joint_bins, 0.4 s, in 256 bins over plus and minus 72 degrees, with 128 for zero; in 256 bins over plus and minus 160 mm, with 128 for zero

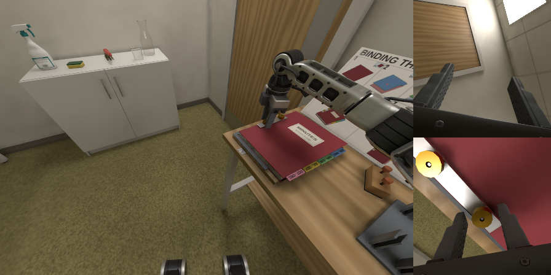R joints 73 37 -64 71 -108 100 124, 547 -260 63, 0 0 -100, -100 7 0, 40. L joints 84 117 -93 126 63 52 -65, 352 383 389, 65 -43 62, -58 25 78, 70. Torso joints 338. Base. Camera 121 -5 413, 71 -4 -71, -6 -100 0

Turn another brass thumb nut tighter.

132 128 129 128 130 133 129 93 128 128 128 128 128 128 128 163 128 128 128 128
